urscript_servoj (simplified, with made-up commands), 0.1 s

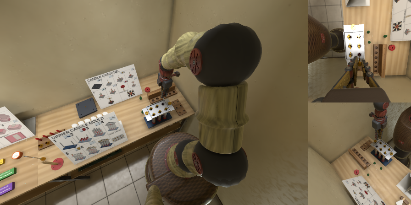R joints 14 -9 41 107 0 41 -105, 444 -103 1127, 0 0 -100, 100 1 0, 13. Torso joints 367. Base. Camera 36 162 1842, 45 -21 -87, -43 -90 0
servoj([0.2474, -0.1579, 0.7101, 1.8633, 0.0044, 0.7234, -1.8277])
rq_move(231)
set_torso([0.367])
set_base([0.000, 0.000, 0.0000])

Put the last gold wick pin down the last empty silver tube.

servoj([0.2473, -0.1041, 0.7712, 1.8603, 0.0051, 0.6048, -1.8277])
rq_move(240)
